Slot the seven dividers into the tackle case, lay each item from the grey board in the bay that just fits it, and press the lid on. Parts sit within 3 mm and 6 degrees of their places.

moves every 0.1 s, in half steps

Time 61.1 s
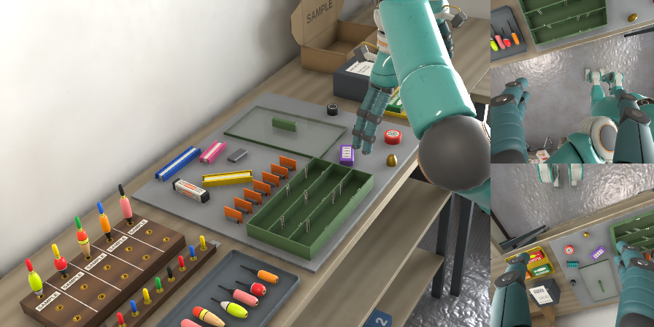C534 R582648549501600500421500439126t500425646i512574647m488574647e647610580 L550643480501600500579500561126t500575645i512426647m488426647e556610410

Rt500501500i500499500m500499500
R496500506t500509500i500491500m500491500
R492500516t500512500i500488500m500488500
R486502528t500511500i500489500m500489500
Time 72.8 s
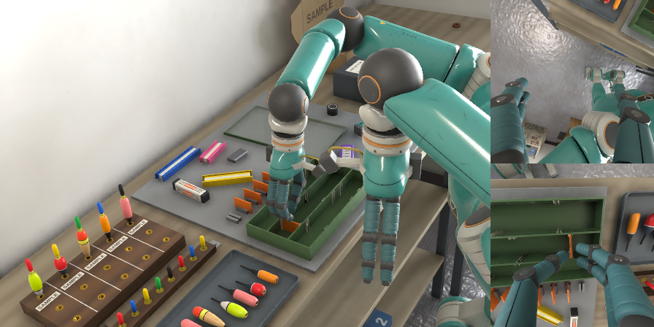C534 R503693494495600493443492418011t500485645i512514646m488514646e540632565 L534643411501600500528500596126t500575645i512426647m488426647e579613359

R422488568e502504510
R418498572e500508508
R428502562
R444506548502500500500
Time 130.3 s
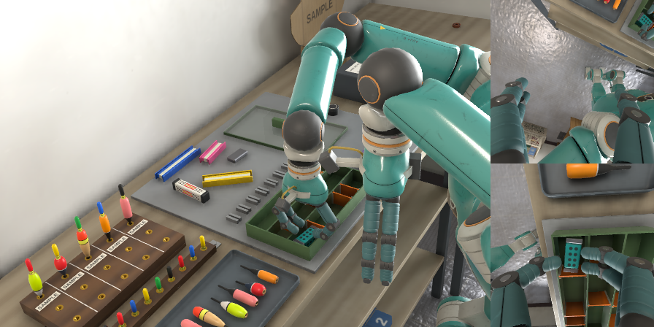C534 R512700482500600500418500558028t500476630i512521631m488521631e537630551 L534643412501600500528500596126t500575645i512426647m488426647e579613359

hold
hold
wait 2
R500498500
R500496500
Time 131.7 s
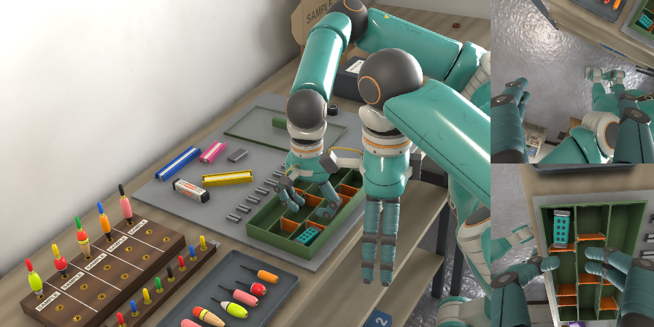C534 R515695495499600500418500558034t500474630i512525631m488525631e541626561 L534643411501600500528500596126t500575645i512426647m488426647e579613359

R523500614
R523500616502500498500e553500598
R523500618e563498594
R525500618e571504592
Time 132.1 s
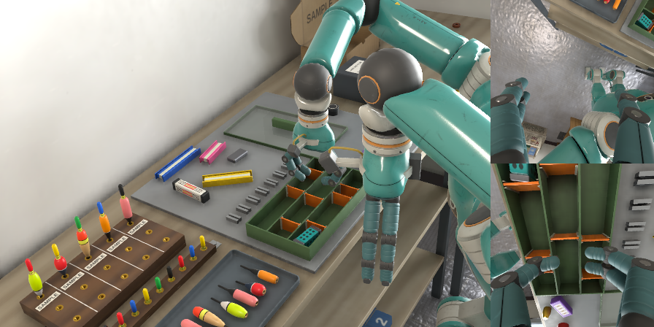C534 R520695521500600500419500558034t500474630i512525631m488525631e553626584 L534643412501600500528499596126t500575645i512426647m488426647e579613359

R525500618e578508586
R523500618
R523500618
R525500618
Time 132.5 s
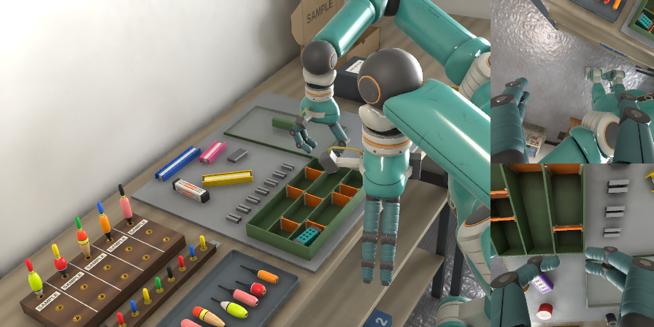C534 R526695547500600499418500558034t500474630i512525631m488525631e572629602 L534643412501600500528499596126t500575645i512426647m488426647e579613359

R523500618
R523500618e590512543
R523500618502502500500e586510532
R525498616
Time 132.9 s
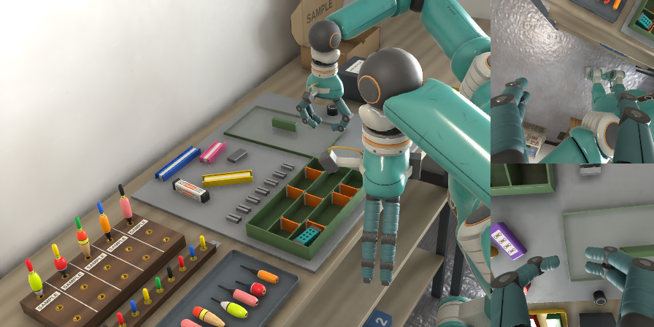C534 R531695573500600499419500558034t500474630i512525631m488525631e592633612 L534643412501600500528500596126t500575645i512426647m488426647e579613359

R525500618502500498500
R523500616
R523500614
R521500602502500500500
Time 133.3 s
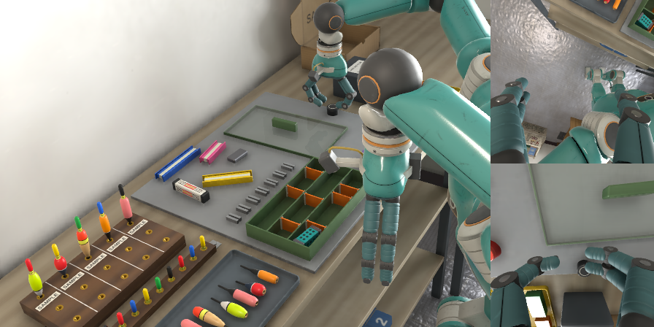C534 R536695598500600499419501558034t500474630i512525631m488525631e607636616 L534643412501600500528500596126t500575645i512426647m488426647e579613359

R520500584
R514504560
R506510532
R502514514
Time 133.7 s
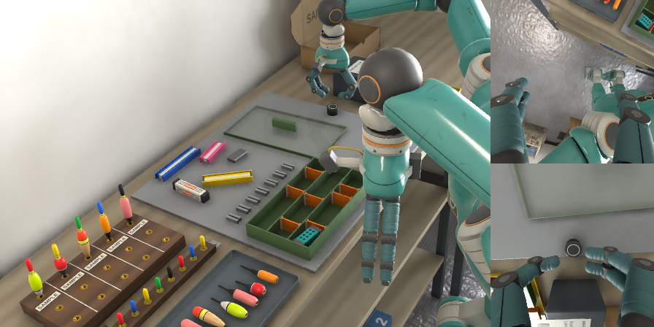C534 R539697609500600500419500558034t500474630i512525631m488525631e613637616 L534643412501600500528500596126t500575645i512426647m488426647e579613359

R500510504
hold
hold
hold
R500516500
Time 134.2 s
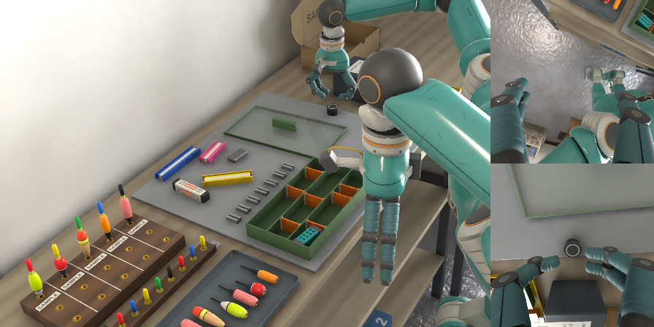C534 R539698610500600500419500558034t500474630i512525631m488525631e613637616 L534643412501600500528500596126t500575645i512426647m488426647e579613359

R498532500
R500532500
R500522500
R500512500
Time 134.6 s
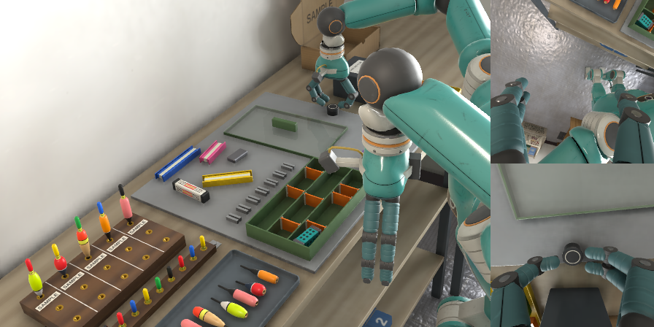C534 R538704610500600500419500558034t500474630i512525631m488525631e612638616 L534643412501600500528500596126t500575645i512426647m488426647e579613359

R500506500t500505500i500495500m500496500
R500504500t500506500m500495500
Ri500494500m500495500
Ri500494500m500495500
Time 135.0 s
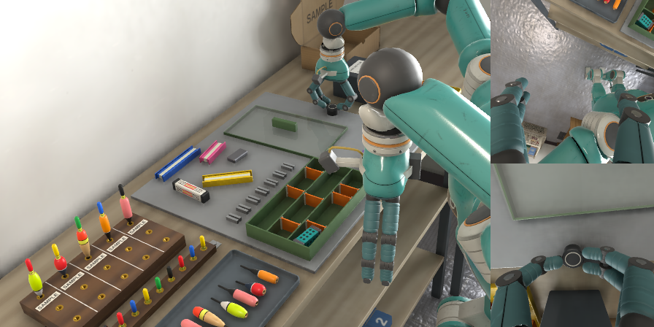C534 R538705610500600500419500558025t500479630i512521631m488521631e612638616 L534643412501600500528500596126t500575645i512426647m488426647e579613359

Rt500497500i500494500m500499500
Rt500499498i500498498m500498499
Rt500503497i500498498m500498498
R500498500t500503498i500501499
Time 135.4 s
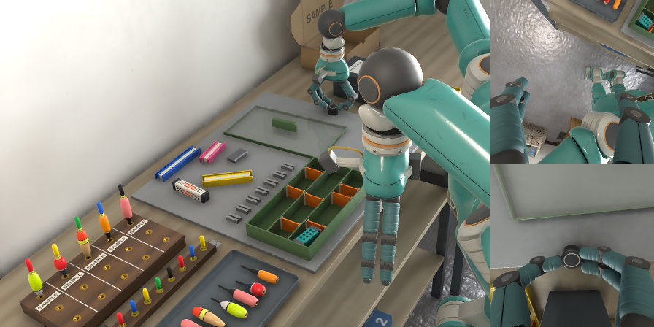C534 R538705610500600500419500558024t500477629i512518630m488520630e612638616 L534643412501600500528500596126t500575645i512426647m488426647e579613359

R500482500t500502499m500499499
R498460496t500502499m500498499
R494442474i500498499
R488436444t500504499i500496499m500496499
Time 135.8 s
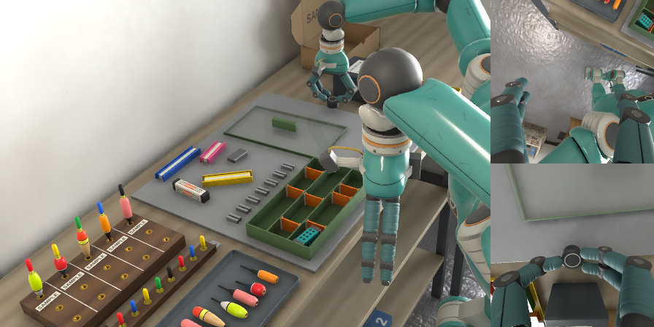C534 R538697607500600500419500558024t500478629i512518630m488520630e612637616 L534643412501600500528500596126t500575645i512426647m488426647e579613359

R481458412
R477486388e448482492
R475500380m500495498e438478488
R473500378t500505498
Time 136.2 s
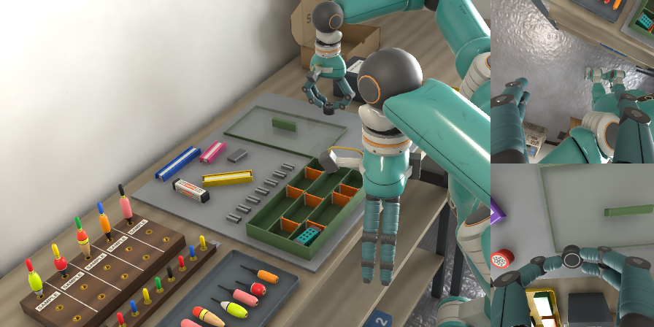C534 R533691585500600501419500558024t500478630i512518631m488520631e602634615 L534643412501600500528500596126t500575645i512426647m488426647e579613359

R475502376498500500500
R475500378i500496498
R477500382t500506497m500495498e416478464
R477500386
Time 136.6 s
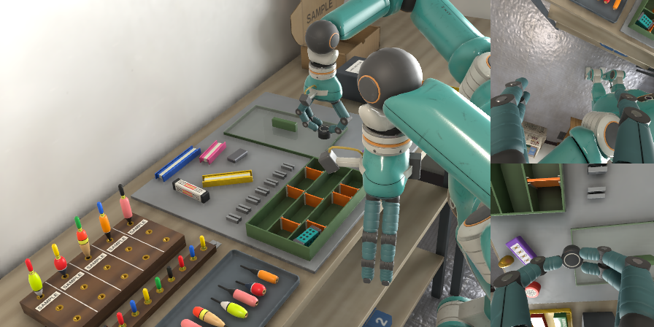C534 R528692558500600501419500558024t500478630i512518631m488520631e583630608 L534643412501600500528500596126t500575645i512426647m488426647e579613359

R481500400
R484502420t500505498m500496499
R490508452
R494514476
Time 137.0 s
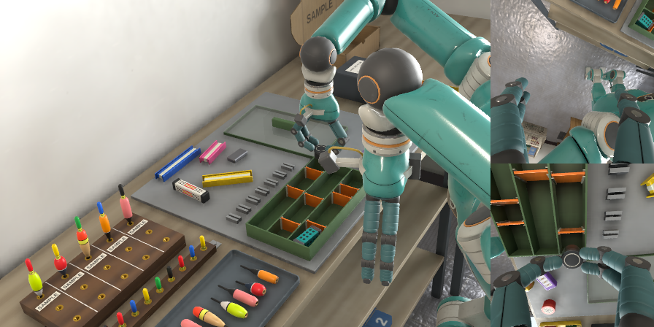C534 R525692541501600501419500558024t500478630i512518631m488520631e569628600 L534643411501600500528500596126t500575645i512426647m488426647e579613359

R498512492i500497498
R500506498498500502500
hold
hold
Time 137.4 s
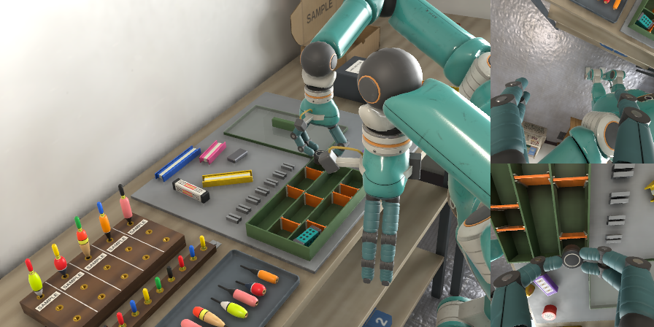C534 R524694539500600500419500558024t500478630i512518630m488520631e568629599 L534643412501600500528500596126t500575645i512426647m488426647e579613359

hold
R496502500t500508497i500494498m500493497
R492508500t500512494i500491496m500490495
R494518500t500513493i500490495m500489494
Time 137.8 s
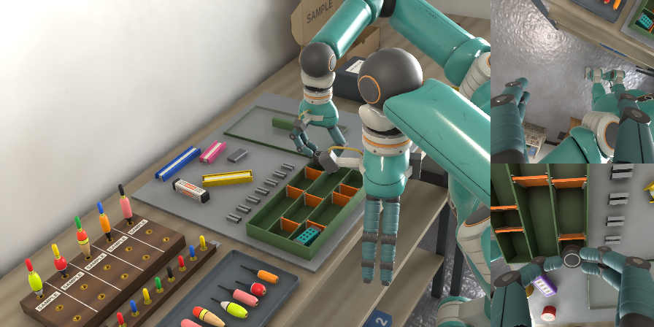C534 R524695539500600500419500559024t500478630i512518630m488520631e568629599 L534643412501600500528500596126t500575645i512426647m488426647e579613359

R498526500t500514492i500489495m500488494
R500524500e496504498
R500518500
Rt500514493
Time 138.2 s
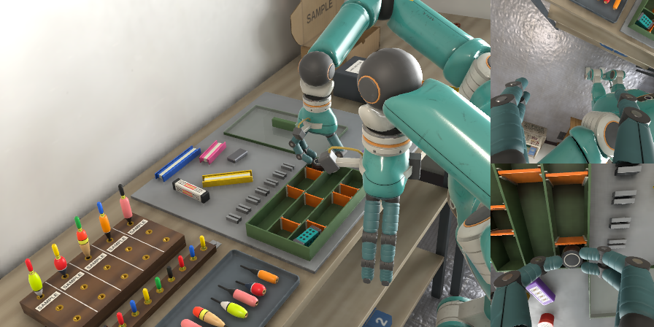C534 R523700539500600500419500558023t500478630i512518630m488520631e567630599 L534643412501600500528500596126t500575645i512426647m488426647e579614359

hold
Rt500513493i500490496m500489495
Ri500491496
Rt500510494i500493497m500492496
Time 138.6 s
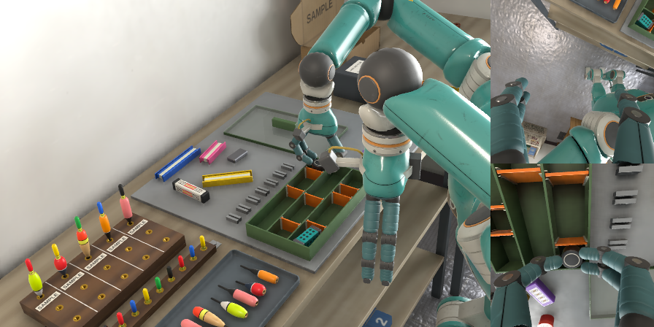C534 R523700539500600500419500558023t500478631i512517631m488519631e567630599 L534643412501600500528500596126t500575645i512426647m488426647e579614359

Rt500503498i500498499m500497499
Rt500499500i500501500m500501500
Rt500498500i500502500m500502500
Rt500496500i500504500m500504500
